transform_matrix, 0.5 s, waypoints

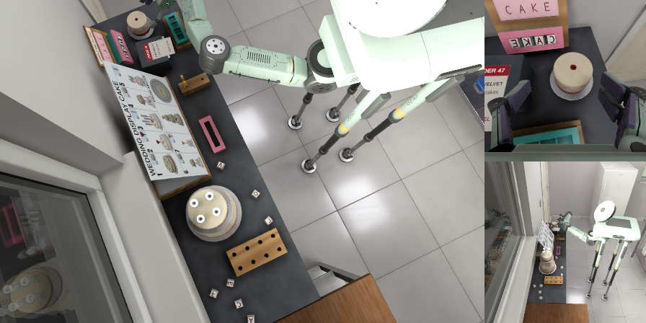R 764 -472 105, 73 2 -68, 3 -100 0, 102. Base. Camera 610 450 1287, -5 -21 -98, -97 25 0
matrix: 0.683 0.030 0.730 0.764 0.022 -1.000 0.021 -0.472 0.730 0.001 -0.684 0.105; gripper: 0.102
base: 0.000 0.000 0.000

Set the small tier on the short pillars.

matrix: 0.632 -0.385 0.672 0.815 -0.263 -0.923 -0.282 -0.485 0.729 0.002 -0.685 0.067
